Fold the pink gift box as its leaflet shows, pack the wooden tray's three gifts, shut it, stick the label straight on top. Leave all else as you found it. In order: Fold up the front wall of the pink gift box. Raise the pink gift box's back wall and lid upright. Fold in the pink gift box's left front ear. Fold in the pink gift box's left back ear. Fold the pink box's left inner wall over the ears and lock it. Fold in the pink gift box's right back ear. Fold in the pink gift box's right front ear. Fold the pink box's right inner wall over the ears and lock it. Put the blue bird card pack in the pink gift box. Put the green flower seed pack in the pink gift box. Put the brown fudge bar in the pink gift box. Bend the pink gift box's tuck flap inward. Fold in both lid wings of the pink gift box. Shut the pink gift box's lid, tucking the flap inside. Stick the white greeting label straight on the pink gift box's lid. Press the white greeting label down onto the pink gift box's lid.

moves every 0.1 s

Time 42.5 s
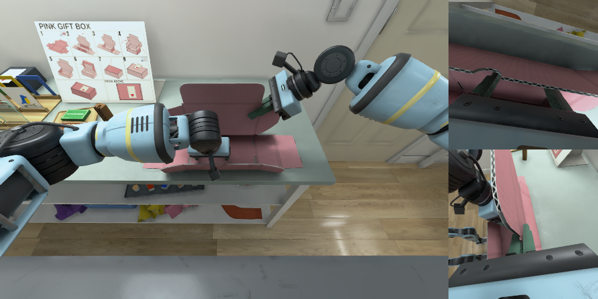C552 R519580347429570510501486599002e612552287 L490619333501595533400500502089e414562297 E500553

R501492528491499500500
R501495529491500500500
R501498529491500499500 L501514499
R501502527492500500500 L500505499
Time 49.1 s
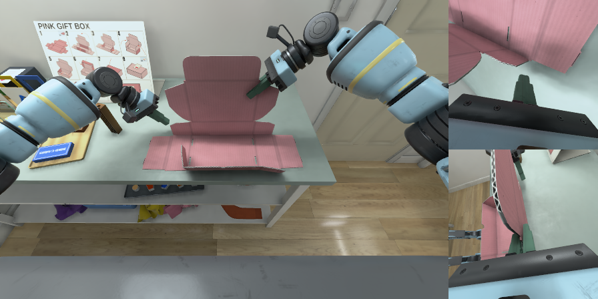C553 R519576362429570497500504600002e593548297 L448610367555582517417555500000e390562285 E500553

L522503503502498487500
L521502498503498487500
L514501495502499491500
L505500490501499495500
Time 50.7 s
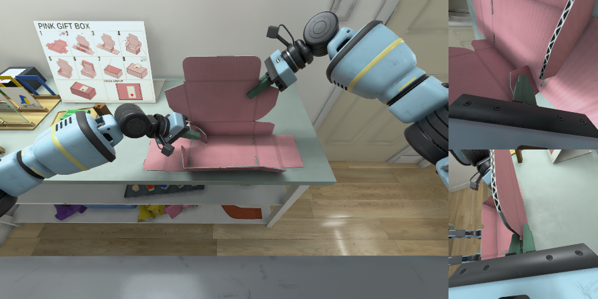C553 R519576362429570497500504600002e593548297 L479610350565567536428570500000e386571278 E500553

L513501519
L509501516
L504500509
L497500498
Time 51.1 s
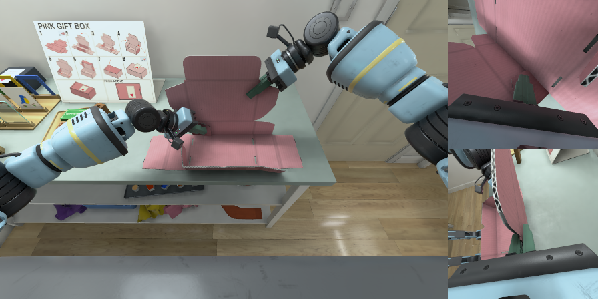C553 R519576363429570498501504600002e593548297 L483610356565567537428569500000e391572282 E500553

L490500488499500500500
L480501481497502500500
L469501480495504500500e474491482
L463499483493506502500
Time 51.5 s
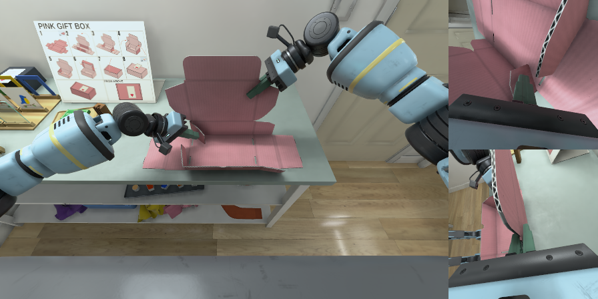C553 R519576363429570498501504600002e593548297 L474610349565568533428569500000e383570276 E500553

L461496487491508505500
L460495490489510507500
L459494492489510508500
L456496493490508507500
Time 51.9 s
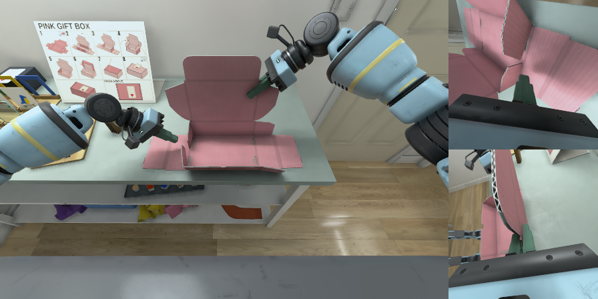C553 R519576363429570498501504600002e593548297 L457608344562577514422562500000e378565273 E500553

L452499495493506503500
L450503496495504500500e487493488
L450504497496503499500e488493489
L457504498497503499500
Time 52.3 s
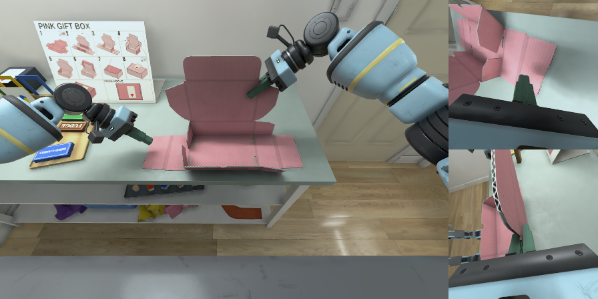C553 R519576363429570498501504600002e594548297 L436609342561579504421561500000e373561269 E500553

L467503498497502499500
L479503499
L491502500
L498501501
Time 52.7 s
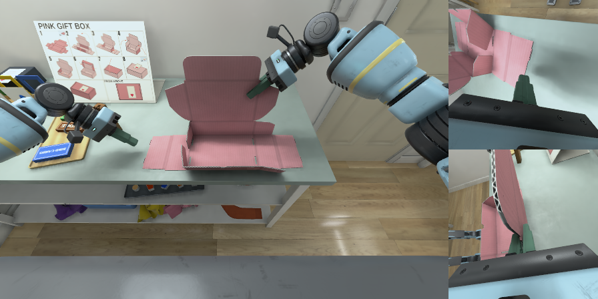C553 R519576362429570498501504600002e594548297 L426610341562579500421562500000e371561267 E500553

hold
hold
R504505501500500502500 L502507501
R507503501500500504500 L504513500500500499500
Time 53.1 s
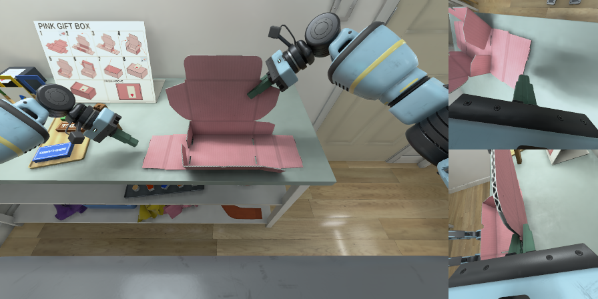C553 R520576362428569498500504600002e594548297 L426612341562579500421562500000e371561267 E500553

R508502501500500505500 L506514500
R508501501500500505500 L506511500500500499500
R509500501500500505500e508503496 L507509500
R508501501500500505500e507503496 L508506500500500499500
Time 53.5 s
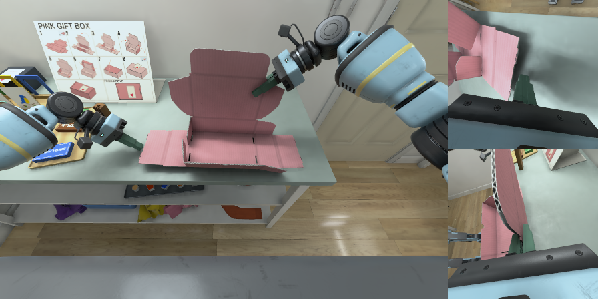C553 R523574362423564497500504600002e597550295 L429616341563578501422563500000e372564267 E500553

R506502501 L509503500
L510502500499500499500
L510501501
R501505501 L510500501500500499500
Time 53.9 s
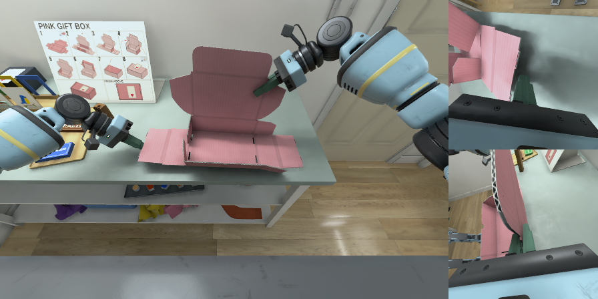C553 R524574363422563497500504600002e598550295 L433617341564577500423564500000e374565268 E500553

R497507503500500498500 L507496502501500497500
R493509506501500495500 L505492504500500494500
R490511508501500493500 L504489504500500492500
R491511508501499493500 L506487502500500491500
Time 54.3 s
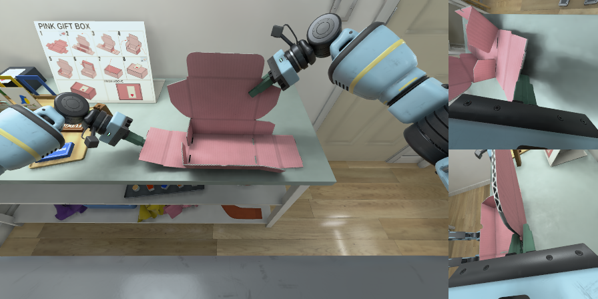C553 R520576364428569497501505600002e593548297 L435613342571571500429571500000e374566268 E500553

R495508505 L509481500500500491500
L512478500500500493500
L513478500500500496500e499493503
L514481500500500498515
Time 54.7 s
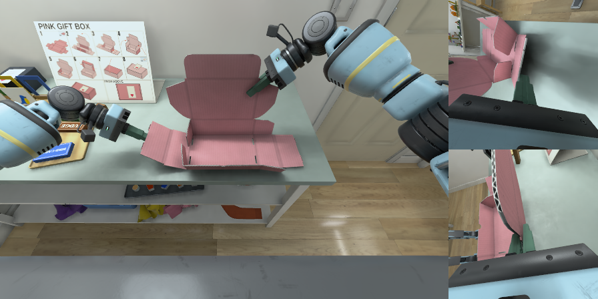C553 R519577365429570497500504600002e590548298 L440604342577564500436577500000e374565268 E500553

R500506501500500499500 L515487501
L517493501500500500533
L519496501
L521498500500501500523
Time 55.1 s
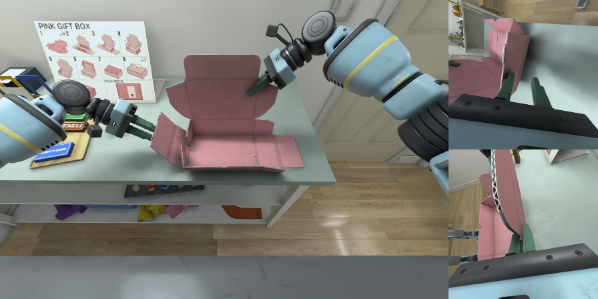C553 R519577365429570497500504600002e590547298 L448601342577564500436577500042e375564270 E500553

L521498501
L521497501499500500515
L522496500
L524495500500498501504
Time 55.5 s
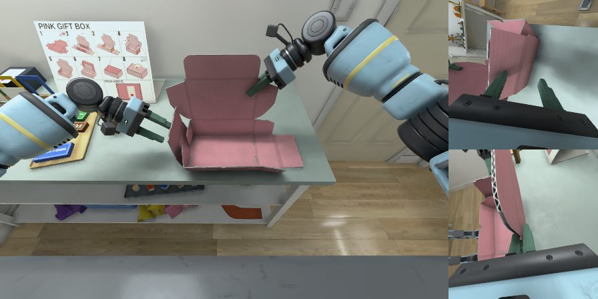C553 R519577365429570497500504600002e590547298 L457599342577564500436577499068e378565273 E500553

L525495499500490503500
L524494496499481506500e492488497
L516497492497476510500
L509501489494475513500
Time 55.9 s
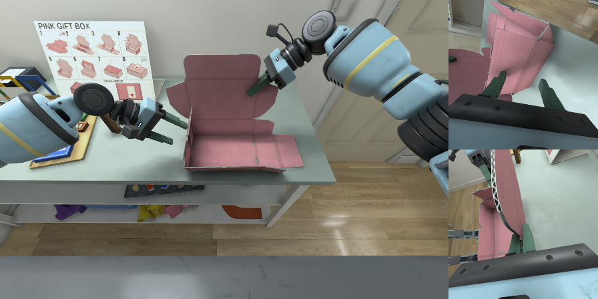C553 R519576365429570497499504600002e590547298 L465597339566573518430569479068e376561273 E500553

L505505486492476513513
L505506483489477510500
L507504479487477507512
R501506501 L508507473487477504500
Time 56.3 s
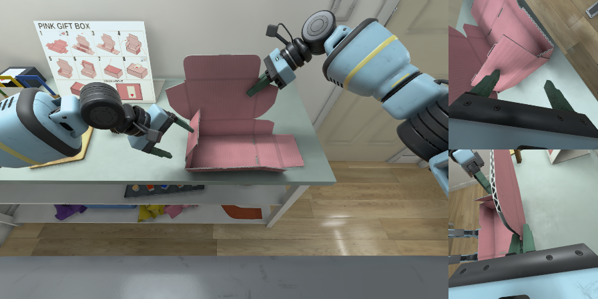C553 R519576365429570496498504600002e590547298 L468598331548584526436554445093e376556275 E500553

L509506472489476500509
L510506475491475497500
L511504483494475495500e502506501
L512504492499474494500e506509503
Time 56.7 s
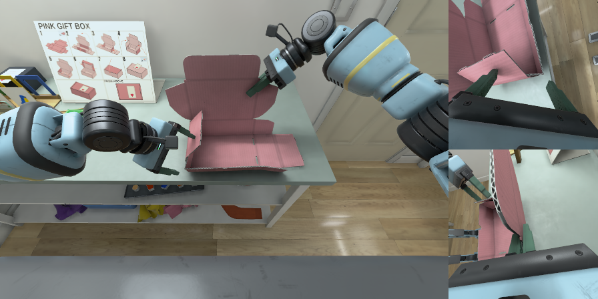C553 R519576365429571496499504600002e590547298 L472600323542584535464550421102e377558275 E500553

L512503502504479494493e507511504
L508501514508494494500
L504502520507506497478
L502506517499510503500
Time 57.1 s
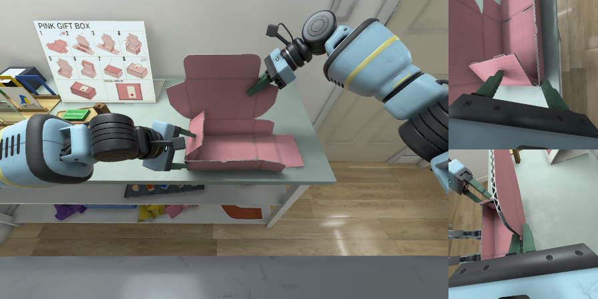C552 R519576365429570498500504600002e591547298 L475600327544578544473559424079e378561275 E500553

L503510511489509509490
L504514507482506515500
L503515506479501519496
L501517504479497522500e542488533
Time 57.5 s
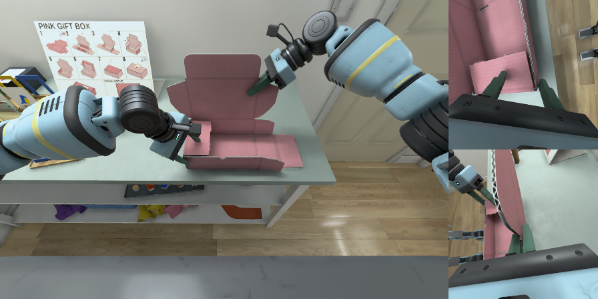C552 R519576365429570498501504600002e591547298 L476604329526594519458529414067e388557286 E500553

L497517504484501522500e539489527
L489514502489515519500e526491517
L484509504495528516513e514492509
L483506511501537516500e511491507
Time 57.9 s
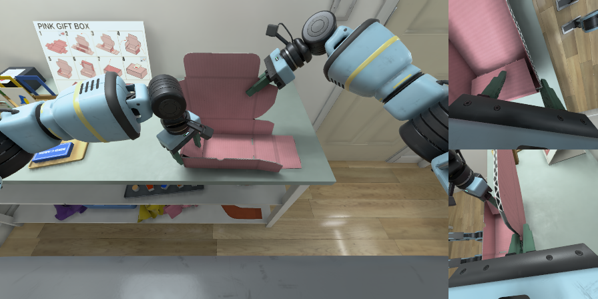C553 R519576365429570498502504600003e591547298 L472608330503600506432506427076e400553293 E500553

L490504518506541514500e511490507
L498504521509540511487e509492505
L502504523512536508470e503494502
L504506520515531506500e497497499
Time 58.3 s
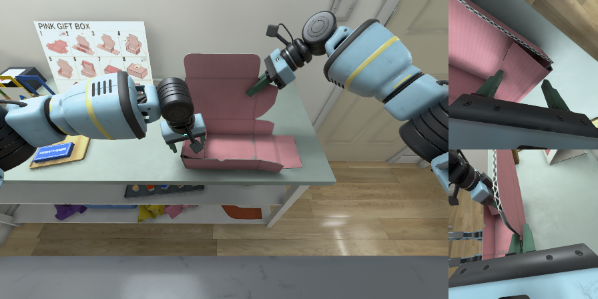C553 R519576365429570498502504600002e591547298 L471610339495597523403501476081e403549295 E500553

L503508515518526504460
L501508509519518503500
L500510507517510501460
L499511512513504500465
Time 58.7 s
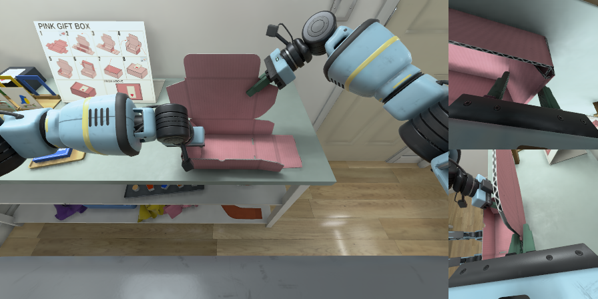C553 R519576365429570498501504600002e591547298 L472613343501588548400500500049e399551294 E500553

L497511516509501500475
L496509511
L496508506
L495506503
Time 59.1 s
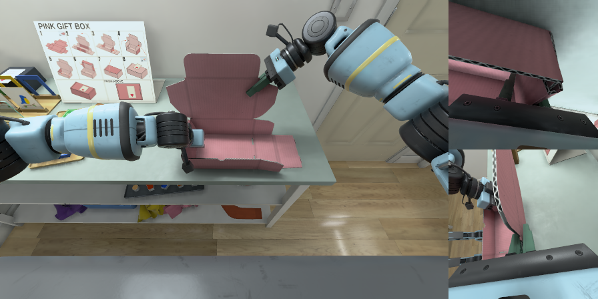C553 R519576365429570498502504600002e591547298 L472616346501585553400501502031e399554293 E500553

L494503501
L494501501
L494501501500498501468
hold
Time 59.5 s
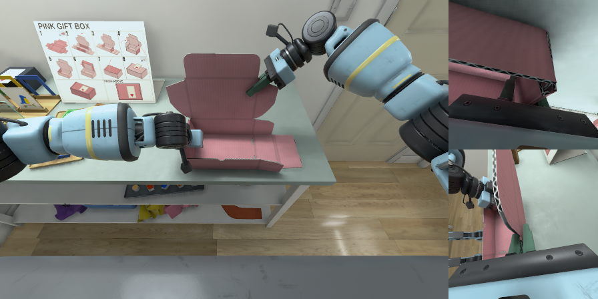C553 R519576365429570498501504600002e591547298 L470616346501585553400500501022e398554292 E500553

hold
hold
hold
hold
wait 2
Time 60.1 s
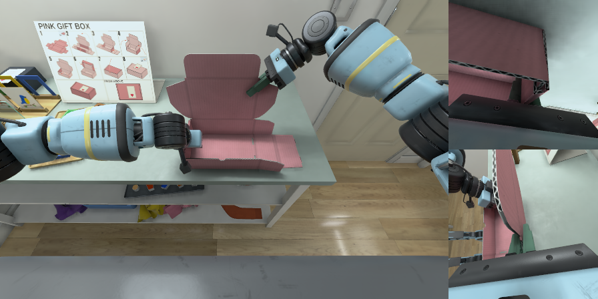C553 R519576365429570498501504600002e591547298 L470616346501585553400500501008e398554292 E500553

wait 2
L499503502500499500510
L499505502
L499508502
L499512502e503502501
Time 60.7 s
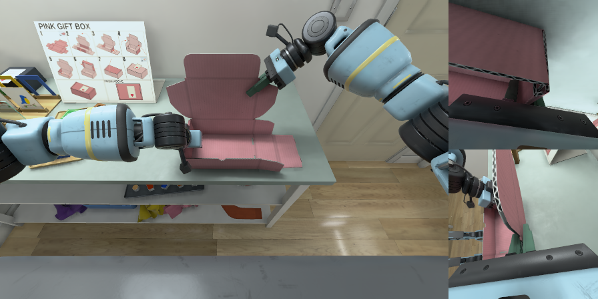C552 R519576365429570498501504600002e591547298 L470616346501585553400500501018e397554292 E500553

L499514502
L498517502500499501491
L498518502
L496520502500498501500
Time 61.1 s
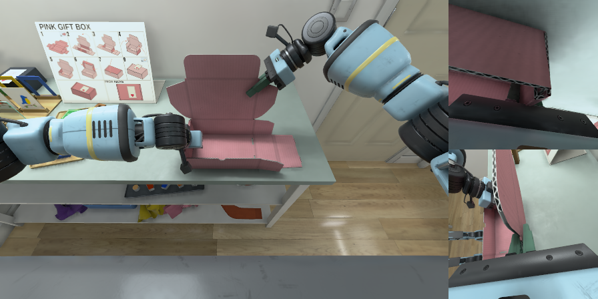C552 R519577366429570498501504600002e591548299 L470617347502585553400501502012e398554293 E500553

hold
hold
L496520502500499502497
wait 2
L496522502
L496524502
L496525502
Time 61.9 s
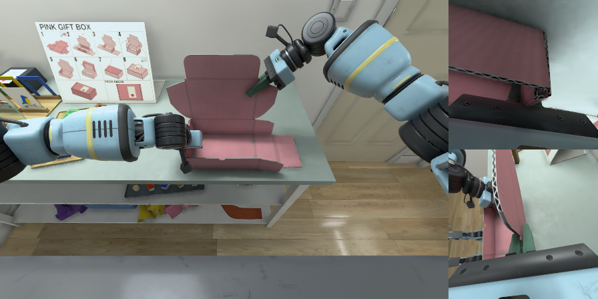C552 R519577366429570499501503600002e591548299 L470617347502585553400501501011e398554293 E500553

hold
hold
hold
hold
L496526502
hold
L496527502
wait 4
L496527502500499501495
hold
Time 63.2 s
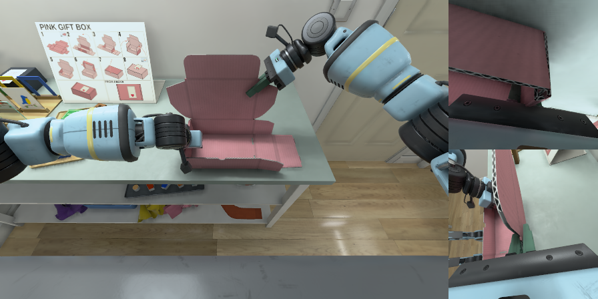C552 R519577366429570499501503600002e591548299 L470617347501585553400501501010e398554293 E500553

hold
hold
hold
hold
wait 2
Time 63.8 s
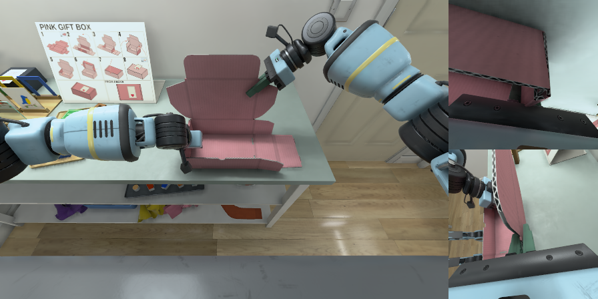C552 R519577366429570499501503600002e591548299 L470617347501585553400500501009e398554293 E500553

hold
hold
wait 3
L500502503500500500500
hold
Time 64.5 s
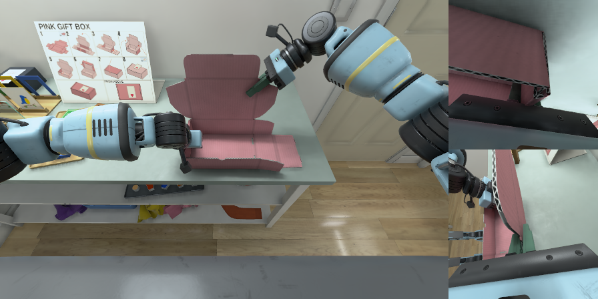C553 R519576365429570498501505600002e591547298 L470617346501586551400500501009e398554292 E500553

L500502504501500500509
hold
hold
hold
L500501501500500500500
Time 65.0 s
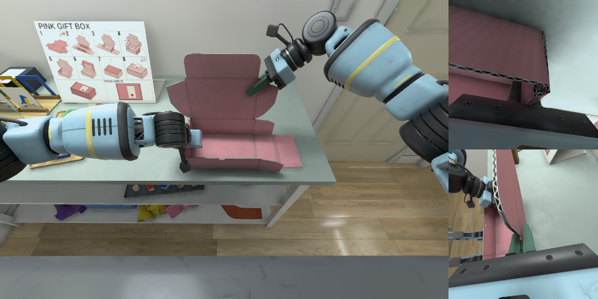C553 R519576365429570498502504600002e591547298 L470617347501586551400500502009e398554292 E500553

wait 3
L500500501500500500500
hold
L500501501
hold
hold
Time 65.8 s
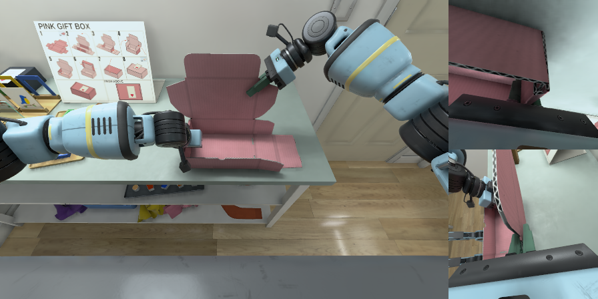C553 R519576365429570498502504600002e591547298 L470617346501586551400500502009e398554292 E500553

L500501501500500500510
hold
hold
hold
hold
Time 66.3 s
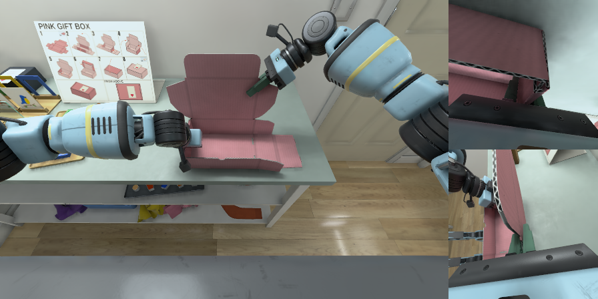C553 R519576365429570498502504600002e591547298 L470617347501586551400500502019e398554292 E500553

L500502500500500500492
hold
hold
hold
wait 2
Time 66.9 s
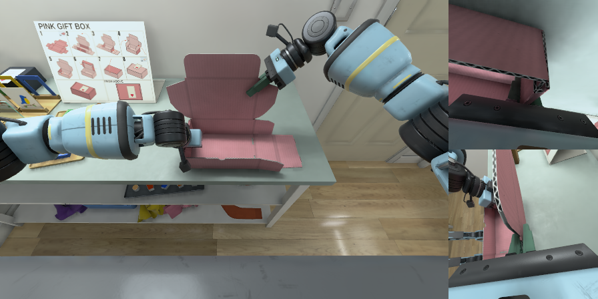C553 R519576365429570498501504600002e591547298 L470617346501586551400500502011e398554292 E500553

L499518501502499500500
L498533501503498500500
L497538500
L496541500
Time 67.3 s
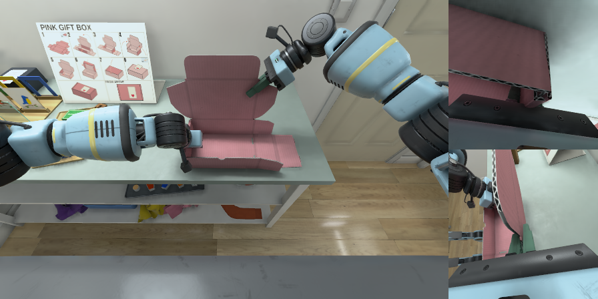C552 R519577366429570499502503600002e591548299 L470619348502586551400502501011e398556293 E500553

R500503504499500500500 L500502504500500500500
hold
hold
hold
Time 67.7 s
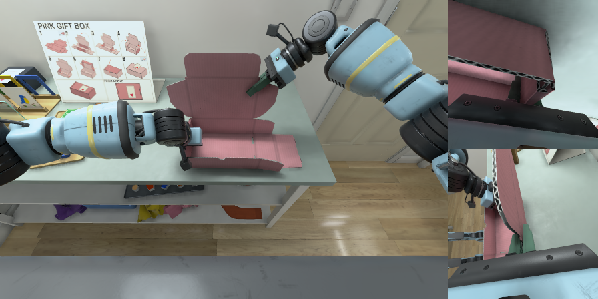C553 R519576365429570499502504600002e591547298 L470617348502587550400502501011e398555292 E500553

hold
hold
hold
hold
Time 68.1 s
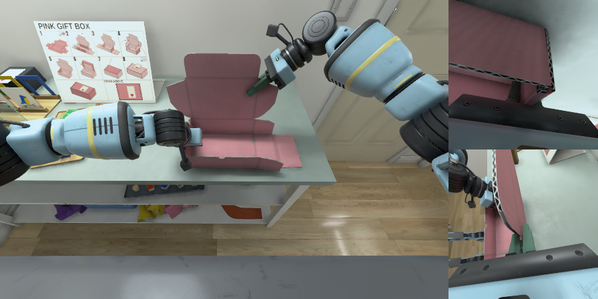C553 R519576365429570499502504600002e591547298 L470617348502586551400502501011e398555292 E500553

R500503502501499500520 L500504499
R500503506
R500501511 L500504499501500500497
R501498518
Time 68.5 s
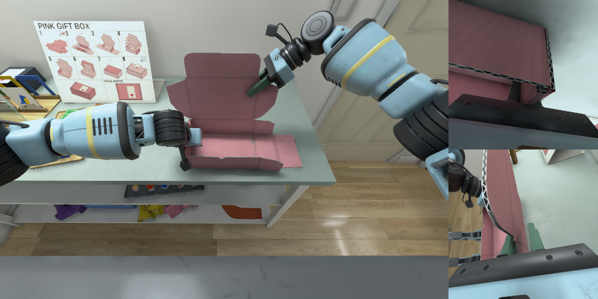C553 R519577368429570498501504600022e588547299 L470617348502586551400502501010e398555292 E500553

R503496521
R505495518 L501504499501500500497
R509492512
R518483507
